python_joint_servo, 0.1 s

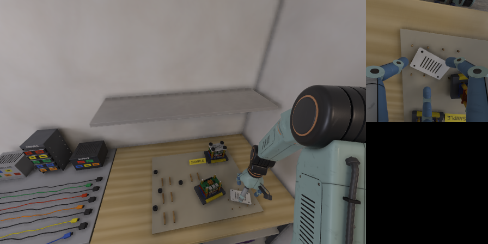R joints 23 27 121 6 27 -96, 380 -164 68, 1 1 -100, 38 92 1, 80, tips 0 -48 147, 42 24 147, -41 24 147. Torso joints 313. Base. Camera 56 195 734, 81 -14 -56, -17 -99 0
arm.servo_j([0.406, 0.480, 2.108, 0.099, 0.476, -1.674])
arm.gripper.move(0.080)
arm.move_thumb(0.000, -0.048, 0.147)
arm.move_index(0.042, 0.024, 0.147)
arm.move_middle(-0.041, 0.024, 0.147)
torso.move(0.313)
base.move(0.000, 0.000, 0.000)

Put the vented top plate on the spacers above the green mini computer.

arm.servo_j([0.403, 0.480, 2.110, 0.091, 0.471, -1.662])
arm.gripper.move(0.081)
arm.move_middle(-0.041, 0.025, 0.146)
